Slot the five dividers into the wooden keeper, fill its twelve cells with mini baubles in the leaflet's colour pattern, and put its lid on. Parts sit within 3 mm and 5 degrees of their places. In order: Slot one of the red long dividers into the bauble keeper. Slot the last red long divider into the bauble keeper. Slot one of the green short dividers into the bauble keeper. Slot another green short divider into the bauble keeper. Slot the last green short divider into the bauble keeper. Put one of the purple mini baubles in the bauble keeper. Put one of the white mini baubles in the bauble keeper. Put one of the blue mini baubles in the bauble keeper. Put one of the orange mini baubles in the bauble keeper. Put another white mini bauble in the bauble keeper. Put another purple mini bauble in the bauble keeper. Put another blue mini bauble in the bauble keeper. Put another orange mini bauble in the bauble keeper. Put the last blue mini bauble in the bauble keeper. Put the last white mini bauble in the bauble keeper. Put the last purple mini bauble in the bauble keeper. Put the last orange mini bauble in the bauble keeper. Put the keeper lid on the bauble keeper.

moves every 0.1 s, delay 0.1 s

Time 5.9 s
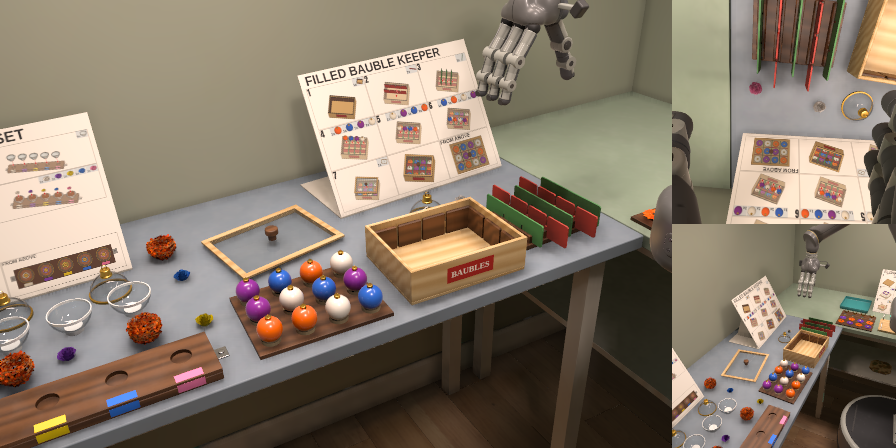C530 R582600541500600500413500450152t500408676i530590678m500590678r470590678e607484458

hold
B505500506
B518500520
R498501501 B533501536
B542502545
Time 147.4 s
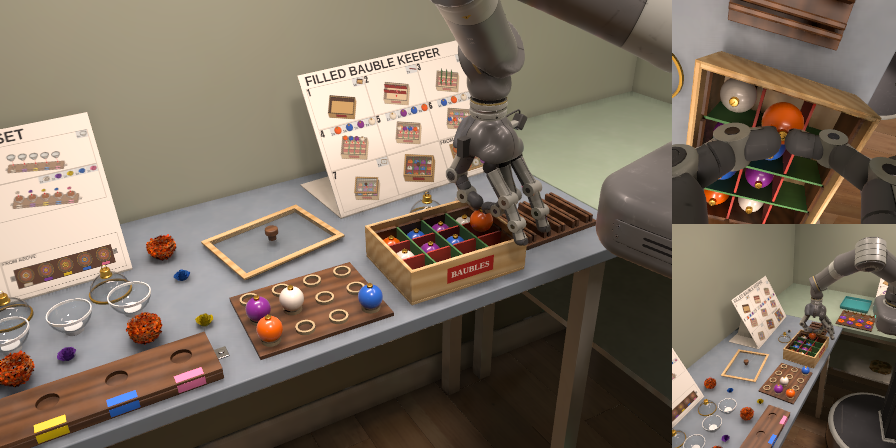C530 R554645500500600501562501422002t500485658i530605670m500511660r470606670e530520422

R499514500501500501500
R499514500
R500512499
R501508500
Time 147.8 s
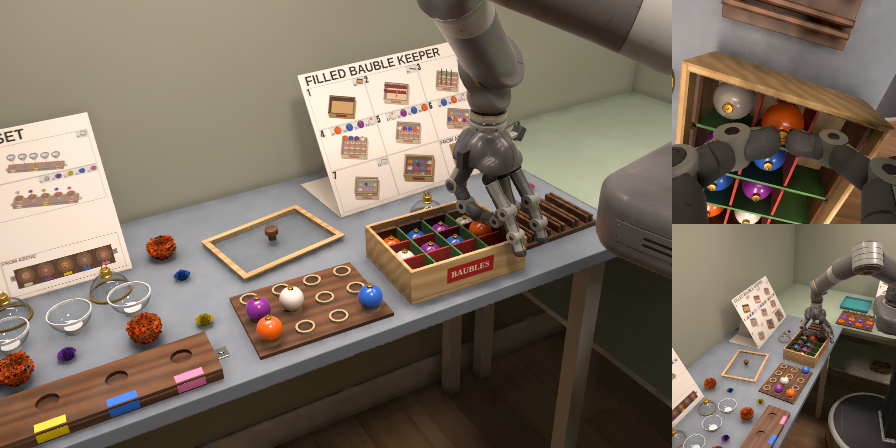C530 R554650500499600501562502422002t500485658i530605670m500511660r470606670e528524423

R500504500
hold
R500500500
hold
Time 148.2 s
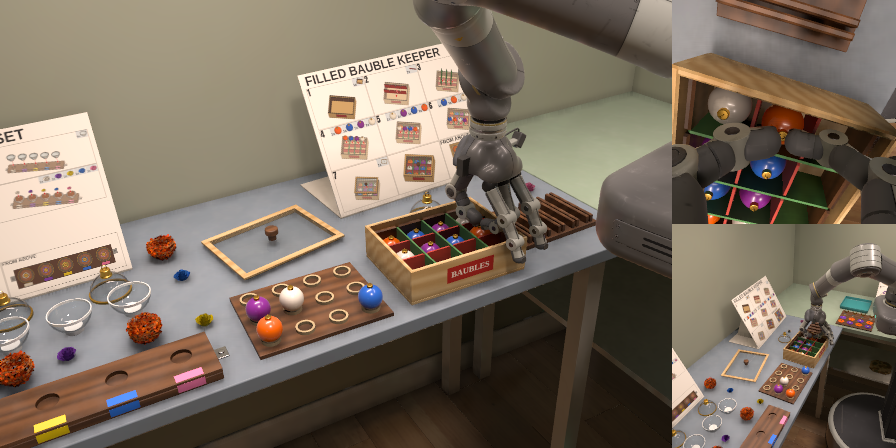C530 R554653500499600502562502422002t500485658i530605670m500511660r470606670e527525424

hold
Rt500502499m500498500
R500500500t500499500m500499500
Rt500498500m500502500
Rt500497500m500503499
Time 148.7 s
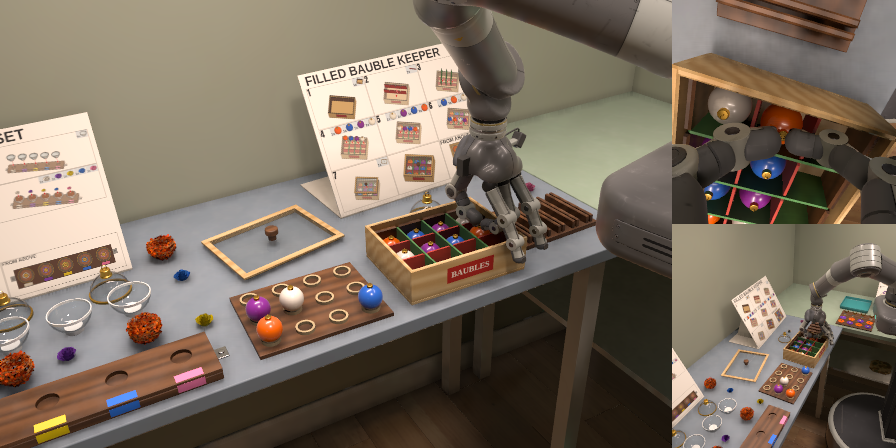C530 R554653500499600502562502422002t500485658i530605670m500511660r470606670e527525424

Rt500496500i500505497m500506500r500504497
Ri500511493r500511493
Ri500512492r500512492
Ri500511493r500511492
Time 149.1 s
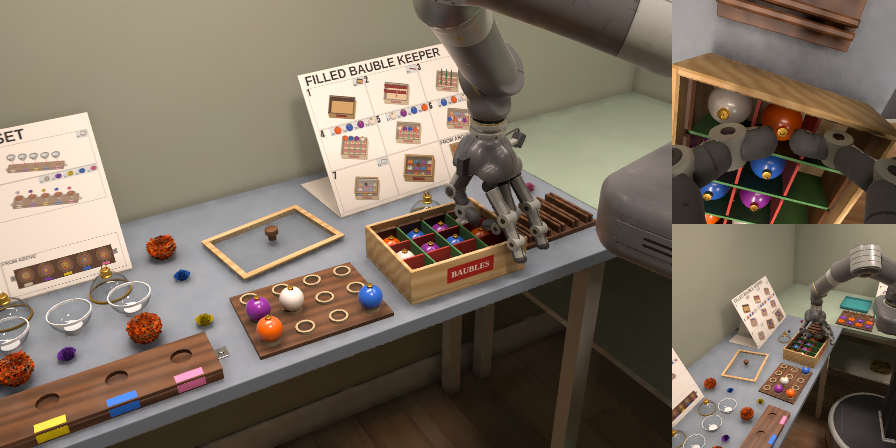C530 R554653500499600502562502422010t500482658i530609668m500515660r470610668e527525424

Ri500508494r500508493
Ri500507495r500506495
Ri500504496r500504496
Ri500503497r500503498
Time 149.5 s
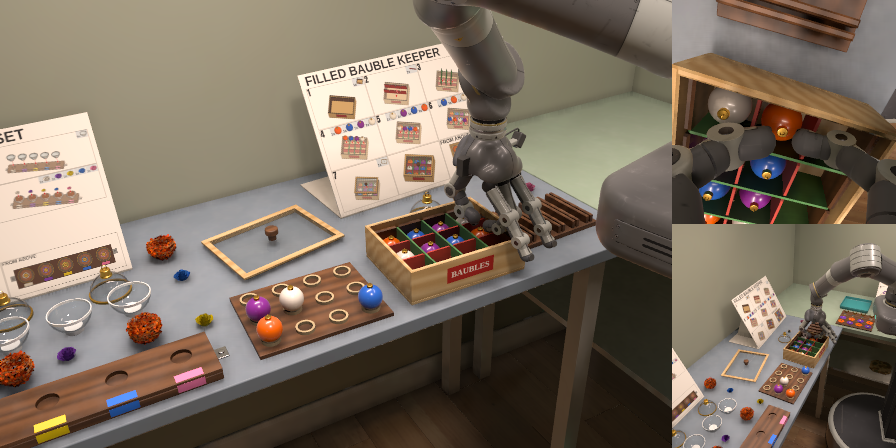C530 R554653500499600502562502422012t500481658i530622659m500517660r470623658e527525424

hold
R500498500
R500493500
R499489499
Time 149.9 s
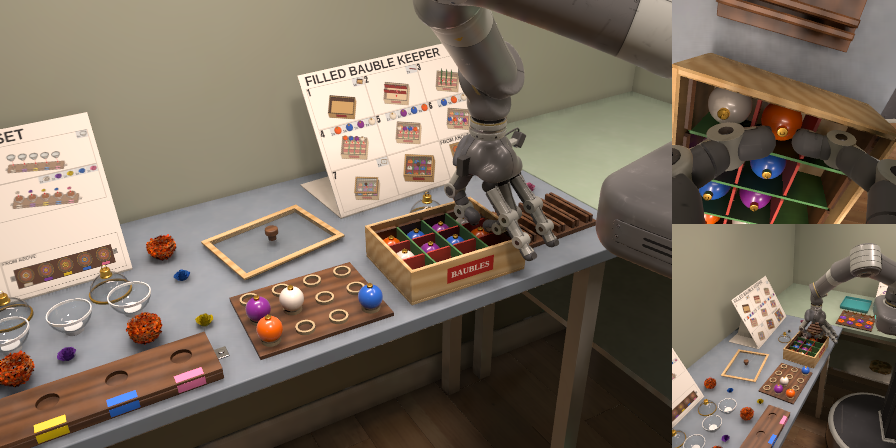C530 R554652500499600502562502422012t500481658i530624657m500517660r470625656e528524423

R496488497500499500500
R490489492499497500500
R481490485499495500500
R472492479500493499500
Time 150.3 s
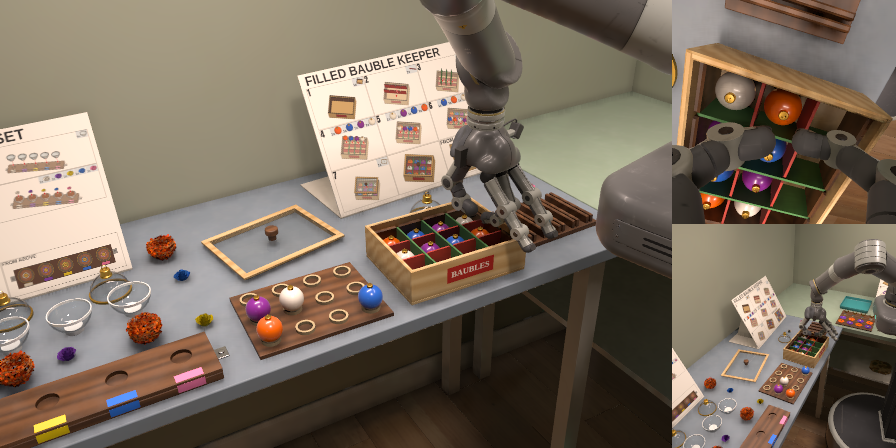C530 R552647498499600501564502423012t500481658i530624657m500517660r470625657e529521420

R465493473500491499500e505498461
R460493470500490500500e507499461
R459495469500490500500
R459497469499490500500
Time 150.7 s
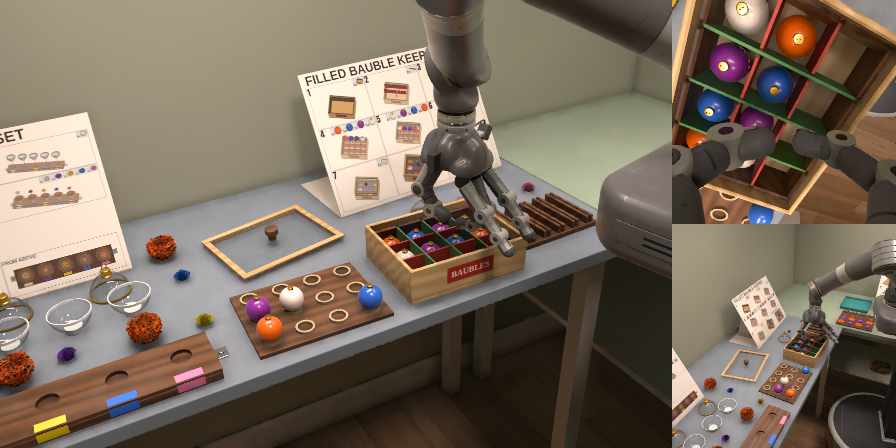C530 R537644487499600501573501432012t500481658i530624657m500517660r470625657e532519404

R459498469499489500500
R459499470499490500500
R461500471500490500500
R464502473500491500500
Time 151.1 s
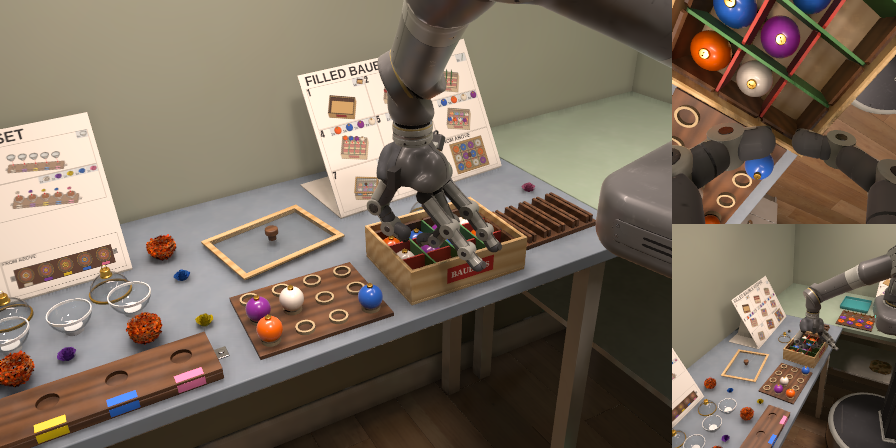C530 R519643473500600500583500444012t500481658i530624657m500517660r470625657e536520392

R469504476499492500500
R475506481499494501500
R482508487500495501500
R489509492
